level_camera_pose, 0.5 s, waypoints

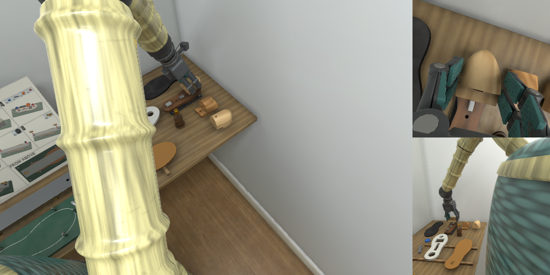R -112 672 687, 29 93 22, 61 -1 -79, 63. Base. Camera 755, -6 84 54, 100 7 0
R472668422529593522561499421063 B500500500

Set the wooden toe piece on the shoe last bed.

R472675422530593523562500421048
